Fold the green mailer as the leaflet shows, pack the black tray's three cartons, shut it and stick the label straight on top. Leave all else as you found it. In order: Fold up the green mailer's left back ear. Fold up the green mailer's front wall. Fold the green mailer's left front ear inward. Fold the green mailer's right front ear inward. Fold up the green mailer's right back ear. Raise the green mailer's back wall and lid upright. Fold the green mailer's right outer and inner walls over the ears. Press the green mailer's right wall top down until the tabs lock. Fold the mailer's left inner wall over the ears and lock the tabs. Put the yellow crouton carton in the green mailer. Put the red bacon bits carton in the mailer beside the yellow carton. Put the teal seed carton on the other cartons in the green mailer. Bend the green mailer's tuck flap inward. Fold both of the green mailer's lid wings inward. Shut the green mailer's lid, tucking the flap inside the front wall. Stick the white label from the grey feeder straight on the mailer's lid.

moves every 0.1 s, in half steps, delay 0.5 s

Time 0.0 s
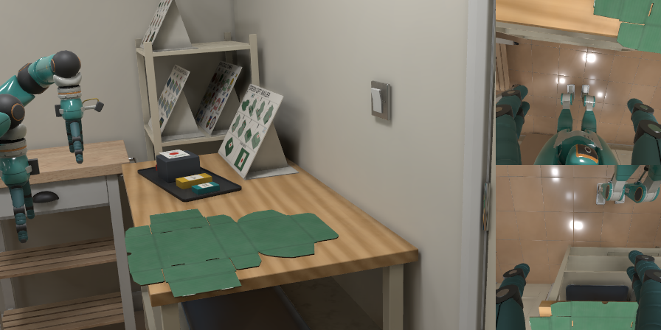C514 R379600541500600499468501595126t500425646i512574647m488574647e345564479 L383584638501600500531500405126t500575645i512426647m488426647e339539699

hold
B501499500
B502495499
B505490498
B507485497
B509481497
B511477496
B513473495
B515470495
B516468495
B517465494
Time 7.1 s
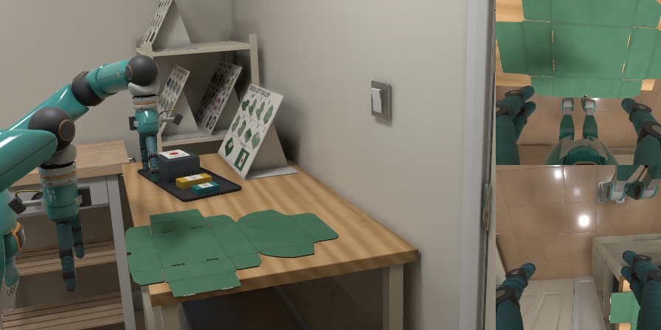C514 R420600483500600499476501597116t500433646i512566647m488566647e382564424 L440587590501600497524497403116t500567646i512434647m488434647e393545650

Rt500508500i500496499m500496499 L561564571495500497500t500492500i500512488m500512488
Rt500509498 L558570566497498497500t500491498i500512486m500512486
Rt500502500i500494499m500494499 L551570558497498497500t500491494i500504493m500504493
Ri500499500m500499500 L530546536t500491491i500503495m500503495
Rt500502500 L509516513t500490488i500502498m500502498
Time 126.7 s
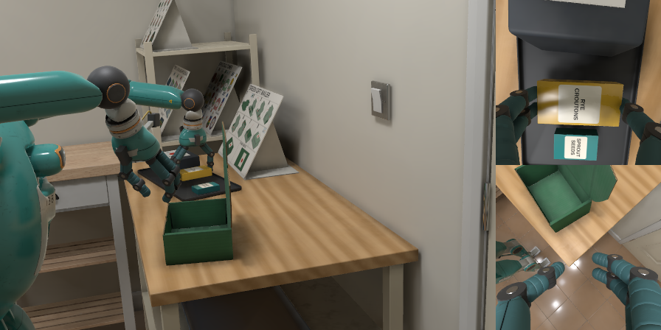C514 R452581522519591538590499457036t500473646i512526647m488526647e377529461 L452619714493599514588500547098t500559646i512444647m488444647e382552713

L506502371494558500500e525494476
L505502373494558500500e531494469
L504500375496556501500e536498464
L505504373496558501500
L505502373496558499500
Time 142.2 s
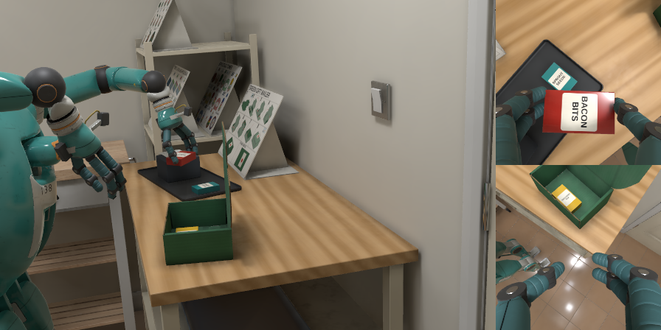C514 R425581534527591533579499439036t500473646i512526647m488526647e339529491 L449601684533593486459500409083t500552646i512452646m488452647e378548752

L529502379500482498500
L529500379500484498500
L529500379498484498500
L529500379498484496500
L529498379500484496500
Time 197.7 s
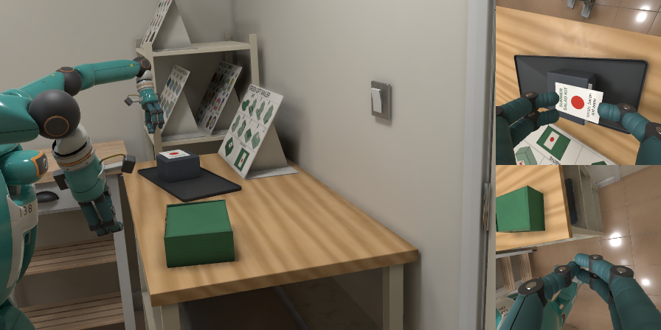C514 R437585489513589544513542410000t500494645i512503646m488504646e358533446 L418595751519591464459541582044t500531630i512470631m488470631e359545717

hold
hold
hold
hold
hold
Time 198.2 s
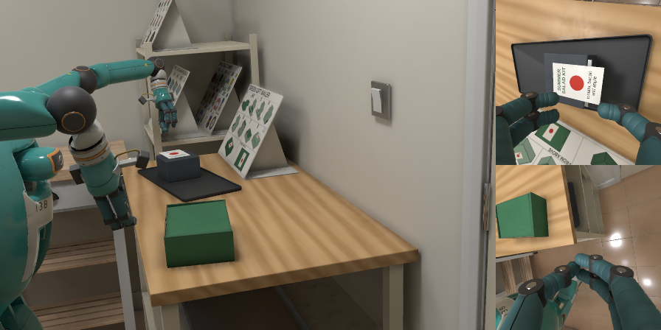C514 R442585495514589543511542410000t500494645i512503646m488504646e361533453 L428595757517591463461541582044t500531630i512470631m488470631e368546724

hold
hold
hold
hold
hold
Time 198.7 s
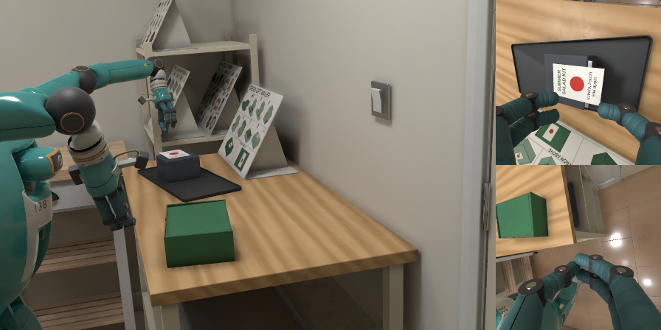C514 R442585495514589543511542410000t500494645i512503646m488504646e361533453 L428595757517591463461541582044t500531630i512470631m488470631e368546723

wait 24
L500530496
L500558494
L498566496
L500560498
L500558498
L500552498
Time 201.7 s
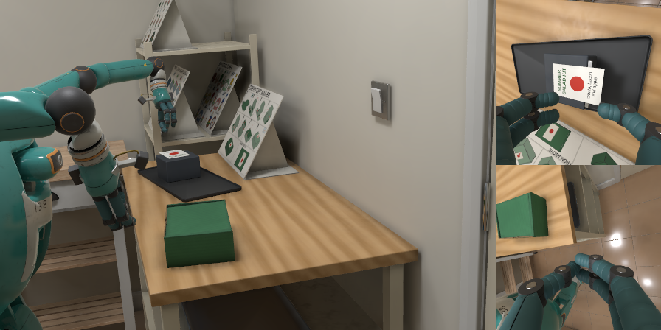C514 R442585495514589543511542410000t500494645i512503646m488504646e361533453 L428596757517591463461541582044t500531630i512470631m488470631e368546723

L502532496
L507512488
L511502476
L513500471t500495500i500504500m500504500
L509496482t500494500i500505500m500505500
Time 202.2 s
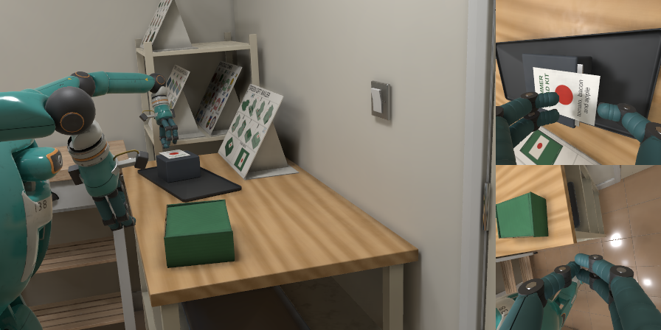C514 R442585495514589543511542410000t500494645i512503646m488504646e361533453 L428612756517591463461541582044t500531630i512470631m488470631e366551725

L502494494i500505500m500505500
L500494502t500497500i500505500m500505500
L500494502t500498500i500505500m500505500
L500494502t500498500i500505500m500505500
L498492502t500497500i500505500m500505500
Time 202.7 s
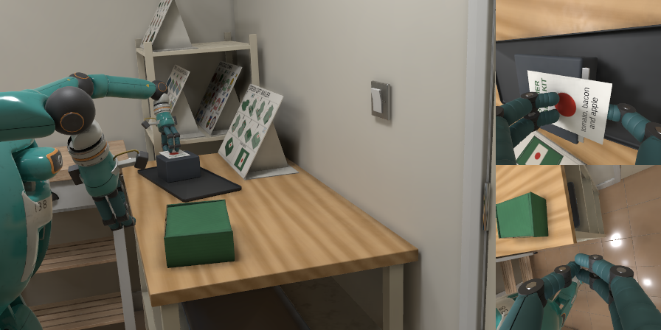C514 R442585495514589543511542410000t500494645i512503646m488504646e361533453 L431616752517591463461541582042t500530630i512471631m488471631e364550725

L498492502t500497500i500505500m500505500
L498492502t500496499i500505500m500505500
L500492502t500501499i500505500m500505500
L500494502i500505500m500505500
L500494502i500505500m500505500
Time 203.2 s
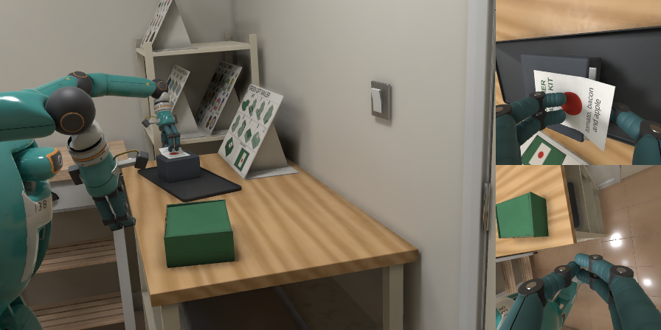C514 R442585495514589543511542410000t500494645i512503646m488504646e361533453 L431614751517591463461541582029t500524630i512479630m488479630e364550725

L500494502t500498500i500501500m500501500
L498494502t500494499i500501499m500501499
L498494502t500494500i500502500m500502500
L500492502t500493500
L500494502t500494501
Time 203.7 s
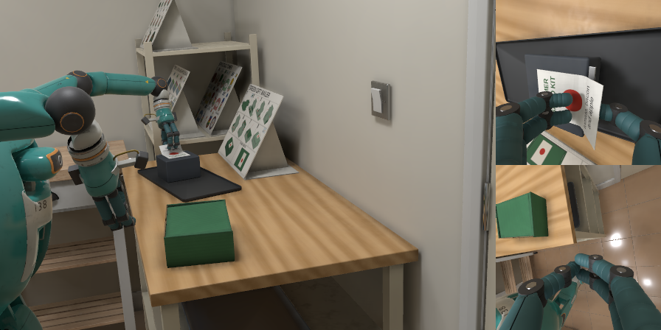C514 R442585495514589543511542410000t500494645i512503646m488504646e361533453 L431612752517591463461541582020t500523629i512486631m488486630e364549725

L500496500t500495500i500501500
Lt500495500m500501500
Lt500498498i500503499m500503499
Lt500497500i500503500m500503500
Lt500496500i500505500m500505500
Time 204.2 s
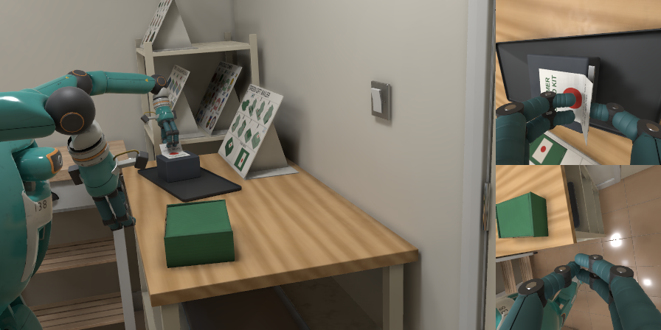C514 R442585495514589543511542410000t500494645i512503646m488504646e361533453 L430611752517591463461541582011t500517629i512489630m488489630e364549725

Lt500496501
Lt500496500
Lt500500499i500501499m500501499
Lt500497497i500503498m500503498
Lt500494495i500505496m500505496
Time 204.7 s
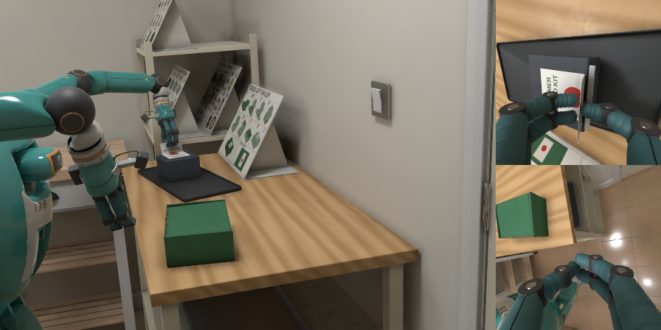C514 R442585495514589543511542410000t500494645i512503646m488504646e361533453 L430610752517591463461541582002t500511629i512492630m488492630e364548725

Li500505497m500505497
Lt500493496i500505497m500506497
hold
Lm500505498
hold
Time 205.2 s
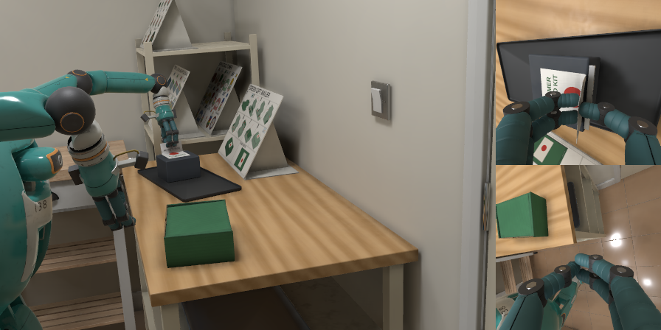C514 R442585495514589543511542410000t500494645i512503646m488504646e361533453 L430610752517591463461541582000t500509629i512494630m488494630e364548725

hold
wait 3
L502478496
L502456492
L504446490
L504448492i500505498m500506497
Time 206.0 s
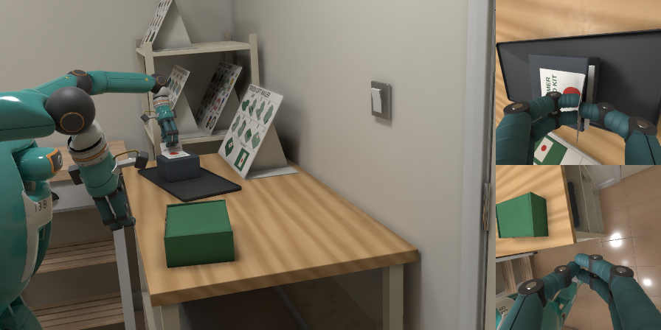C514 R442585495514589543511542410000t500494645i512503646m488504646e361533453 L430610752517591463461541582000t500508629i512495630m488495630e364548725

L502448492
L502448492
L504448492m500505497
L504448492
L504448492
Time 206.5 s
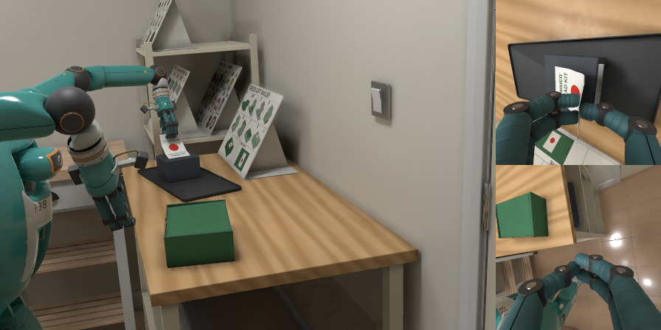C514 R442585495514589543511542410000t500494645i512503646m488504646e361533453 L431601751518591463461541582000t500508629i512495630m488495630e363546725

L504450492
L502470496
hold
hold
hold
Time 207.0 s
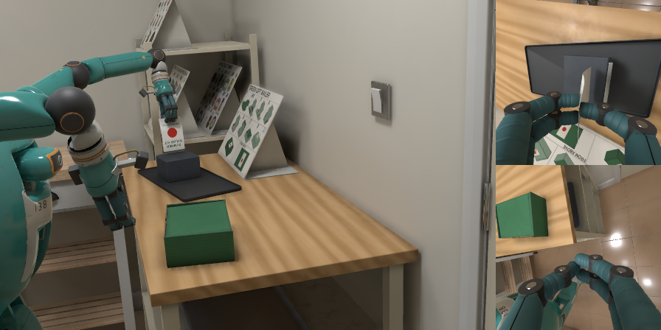C514 R442585495514589543511542410000t500494645i512503646m488504646e361533453 L432586749518591463461541582000t500508629i512495630m488495630e363541724

hold
L500500498
hold
hold
hold
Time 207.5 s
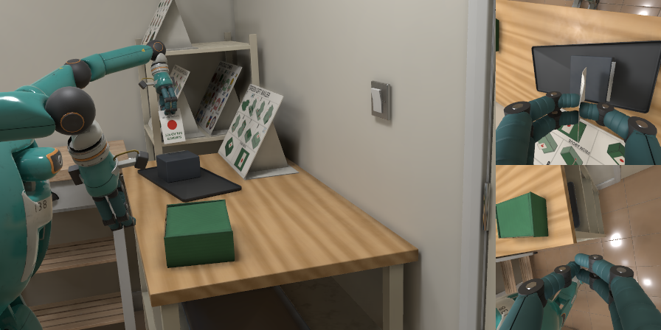C514 R442585495514589543511542410000t500494645i512503646m488504646e361533453 L432581748517591463461541582000t500508629i512495630m488495630e364540723

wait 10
R504502506 L500502494502504498500
R520512541504498504500 L505502468509524486500
R538522580510498506500 L511500440513544477500
R548528596512498509500 L515500427517556471500
R550526596510496508500 L516500425517558471500
R548524594510496506500 L514500425517556471500
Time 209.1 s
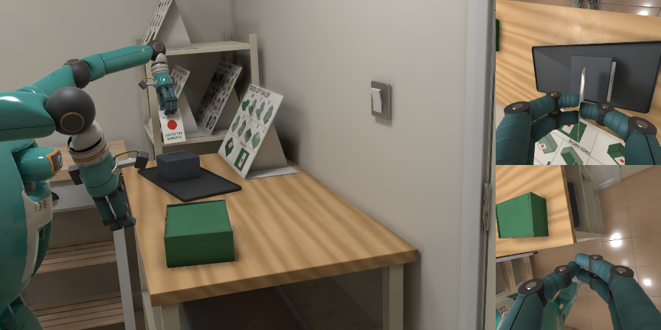C514 R442585495514589543511542410000t500494645i512503646m488504646e361533453 L432581748517591463461541582000t500508629i512495630m488495630e364540723

R546522592512498507500 L516500425519558471500
R544520590512498507500e574514538 L515500427519558473500
R546520590510498506500 L515500427521556473500
R544518588510498506500 L515500427523556473500
R542514586510498504500 L513498427523556473500
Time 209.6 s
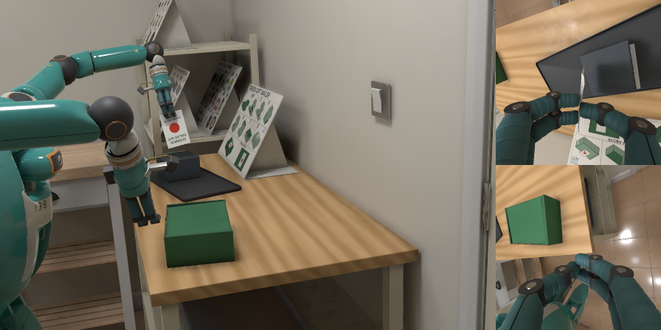C514 R451590514507587550510549413000t500494645i512503646m488504646e378536456 L435581733522592467504533594000t500508629i512495630m488495630e353536725

R542514584508498504500 L514500425523556475500
R542514582508498506500 L513502427525556475500
R542514582508498506500 L515502427525556477500
R538512576508498504500e547518562 L515500427527556477500
R524506545e526506537 L515500427527556477500
